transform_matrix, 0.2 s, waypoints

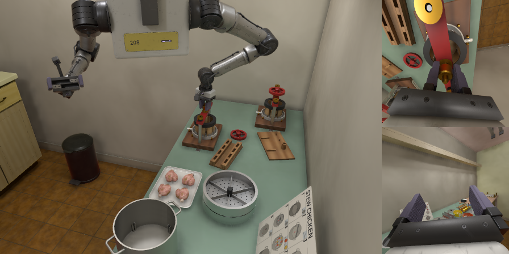R 199 -323 1330, 82 28 49, 28 -96 9, 94. L -93 262 1019, 0 1 -100, -73 -68 -1, 27. Base. Camera 1226 -27 1757, -83 13 -54, 16 99 0
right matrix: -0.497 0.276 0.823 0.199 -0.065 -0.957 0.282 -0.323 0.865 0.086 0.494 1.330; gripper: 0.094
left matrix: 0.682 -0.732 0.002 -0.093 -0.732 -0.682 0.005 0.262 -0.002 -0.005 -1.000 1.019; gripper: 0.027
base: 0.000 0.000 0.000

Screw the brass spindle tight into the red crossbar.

right matrix: -0.497 0.276 0.823 0.199 -0.065 -0.957 0.282 -0.324 0.865 0.087 0.494 1.330
left matrix: 0.257 -0.966 -0.004 -0.093 -0.966 -0.257 0.000 0.261 -0.001 0.003 -1.000 1.019; gripper: 0.000
